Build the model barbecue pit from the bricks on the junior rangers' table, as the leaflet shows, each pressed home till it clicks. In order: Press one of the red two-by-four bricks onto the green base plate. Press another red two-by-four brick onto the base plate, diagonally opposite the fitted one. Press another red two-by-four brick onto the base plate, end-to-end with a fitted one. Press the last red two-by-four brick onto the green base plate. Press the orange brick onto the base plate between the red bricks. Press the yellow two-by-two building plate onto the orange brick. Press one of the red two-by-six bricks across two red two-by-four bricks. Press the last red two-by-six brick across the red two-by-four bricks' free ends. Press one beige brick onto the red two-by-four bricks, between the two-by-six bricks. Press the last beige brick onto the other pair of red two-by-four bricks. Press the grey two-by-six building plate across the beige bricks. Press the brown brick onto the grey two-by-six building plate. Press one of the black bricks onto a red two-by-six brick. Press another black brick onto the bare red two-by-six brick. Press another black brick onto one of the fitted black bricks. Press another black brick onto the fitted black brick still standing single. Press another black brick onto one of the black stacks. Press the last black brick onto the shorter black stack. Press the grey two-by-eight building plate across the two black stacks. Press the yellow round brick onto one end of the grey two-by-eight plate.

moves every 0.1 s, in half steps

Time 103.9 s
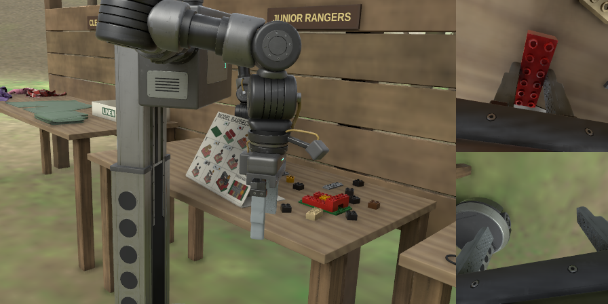C513 R519574432500600500475500403110e461490439 L519625731500600500574500433031e512495753

L561480397500502500500
L566488392500502500500
L566492392500504500500
L564492394
L565492392
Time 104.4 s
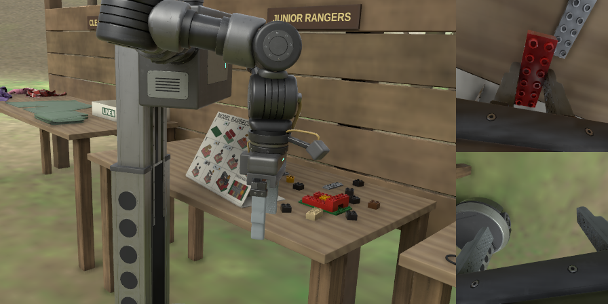C513 R519574432500600500475500403110e461490439 L535622707500600500573500432031e522504750

L565492392500502500500
L566490392e597560447
L565490392500504500500e604554434
L566490394
L562492393
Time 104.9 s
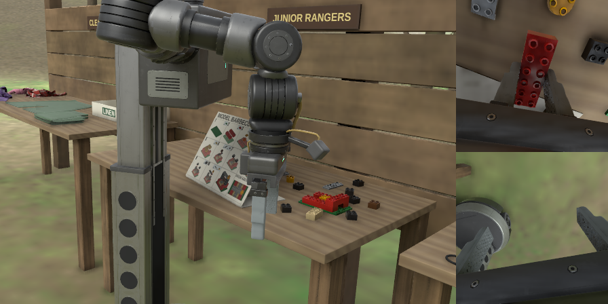C513 R519574432500600500475500403110e461489439 L550619682501600500571500430031e543518737

L564492394500502500500
L565492392
L564492394500504500500
L565492392
L563490391e582498390
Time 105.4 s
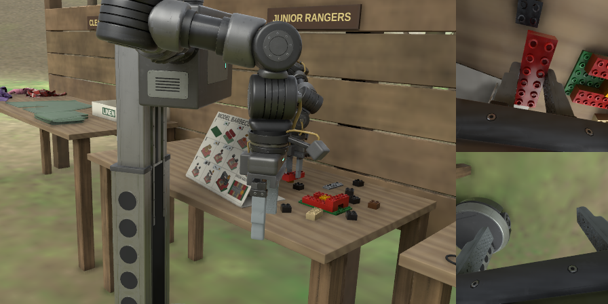C513 R519574432500600500475500403110e461489439 L566618657500600500570500429031e565526715

L562490393500502500500e576484387
L564492394e566484388
L555500410500502500500
L541516431500502500500
L524524459
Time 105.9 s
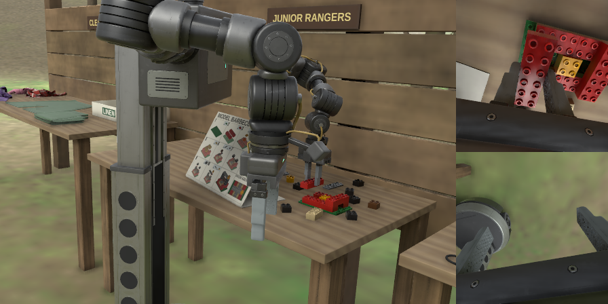C513 R519574432500600500475500403110e461489439 L578618636500600500569500428031e578524692

L511522482
L503512497
L499506502
L500504500
hold
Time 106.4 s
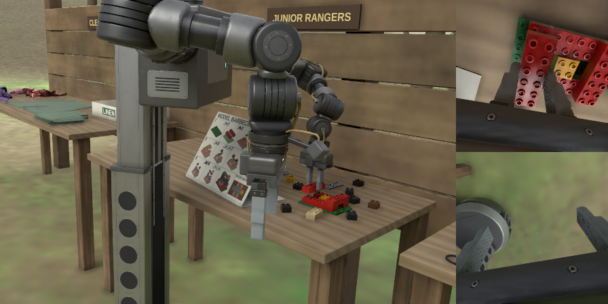C513 R519574432500600500475500403110e461489439 L579621634500600500569500428031e579527689

hold
hold
L503510505
L506520508
L506522508
L503516503
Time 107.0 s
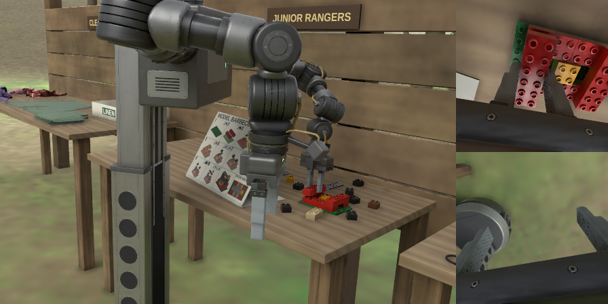C513 R519574432500600500475500403110e461489439 L580624635500600500569500427031e578528690

L500510500
L499510498
L500512500
L500516500
L500522500
